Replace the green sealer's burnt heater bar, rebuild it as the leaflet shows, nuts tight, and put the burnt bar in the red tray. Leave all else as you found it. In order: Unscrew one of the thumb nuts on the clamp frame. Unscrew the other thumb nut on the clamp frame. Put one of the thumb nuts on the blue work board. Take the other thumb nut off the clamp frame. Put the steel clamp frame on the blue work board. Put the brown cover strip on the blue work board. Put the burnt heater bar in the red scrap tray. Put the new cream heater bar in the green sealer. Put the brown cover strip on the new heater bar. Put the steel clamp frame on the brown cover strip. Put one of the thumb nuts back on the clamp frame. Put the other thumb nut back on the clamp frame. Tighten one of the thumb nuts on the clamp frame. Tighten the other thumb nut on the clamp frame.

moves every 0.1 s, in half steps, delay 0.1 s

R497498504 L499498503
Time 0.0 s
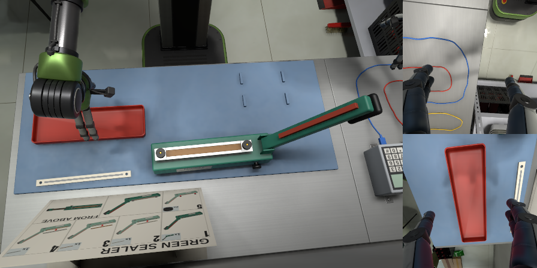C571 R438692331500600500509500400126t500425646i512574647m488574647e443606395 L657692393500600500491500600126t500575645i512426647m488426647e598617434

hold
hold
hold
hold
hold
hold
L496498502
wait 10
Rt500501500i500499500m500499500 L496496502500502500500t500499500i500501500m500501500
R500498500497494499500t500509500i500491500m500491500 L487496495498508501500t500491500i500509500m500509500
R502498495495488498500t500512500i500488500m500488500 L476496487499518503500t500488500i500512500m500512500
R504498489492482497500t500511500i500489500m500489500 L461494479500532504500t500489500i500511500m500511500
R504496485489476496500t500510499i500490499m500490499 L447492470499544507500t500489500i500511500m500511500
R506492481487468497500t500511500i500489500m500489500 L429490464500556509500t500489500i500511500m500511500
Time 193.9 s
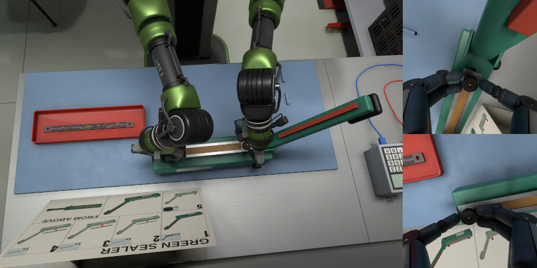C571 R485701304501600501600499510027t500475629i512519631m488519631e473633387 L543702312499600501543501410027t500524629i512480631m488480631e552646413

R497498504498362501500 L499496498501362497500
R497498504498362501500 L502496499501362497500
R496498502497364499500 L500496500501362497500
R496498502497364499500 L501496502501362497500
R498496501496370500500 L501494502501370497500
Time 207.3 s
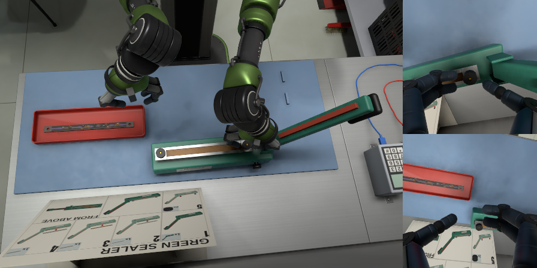C571 R469675330500600500594500534040t500471629i512528630m488528630e461651413 L543696312499600500597501476041t500530630i512472631m488472631e546637400

L498416599500510500500
L499430614500512500500
L499438614502512499500
L498450599502510499500
L498462577
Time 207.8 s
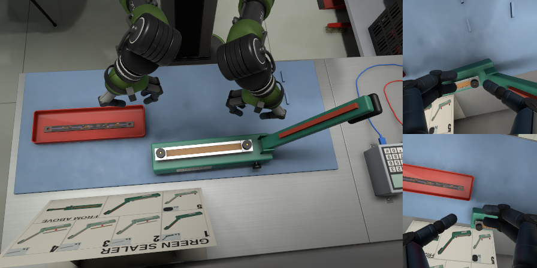C571 R469675330500600500594500534040t500471629i512528630m488528630e461651413 L542681327499600499596500471041t500530629i512472631m488472631e548647416

L500478549502504499500
hold
hold
hold
hold
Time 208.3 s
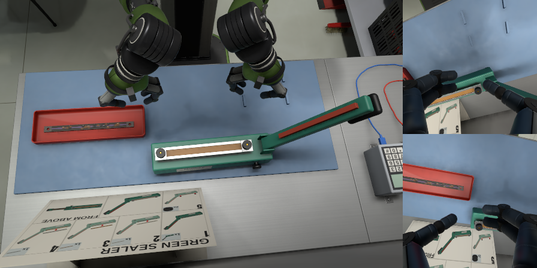C571 R469675330500600500594500534040t500471629i512528630m488528630e461651413 L542675339500600500594500467041t500530629i512472631m488472631e549650422

hold
hold
hold
hold
hold
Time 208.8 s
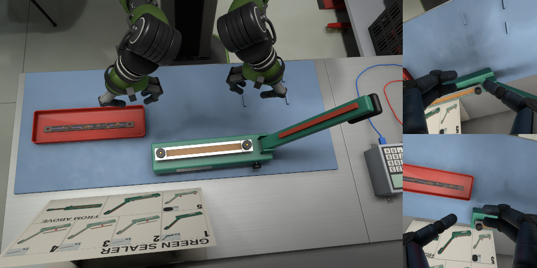C571 R469675330500600500594500534040t500471629i512528630m488528630e461651413 L542675339500600500594500467041t500530629i512472631m488472631e549650422

hold
hold
hold
hold
hold
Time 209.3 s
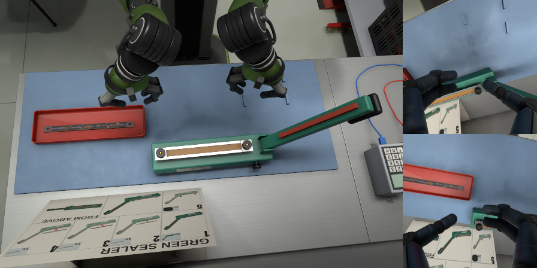C571 R469675330500600500594500534040t500471629i512528630m488528630e461651413 L542675339500600500594500467041t500530629i512472631m488472631e549650422

done
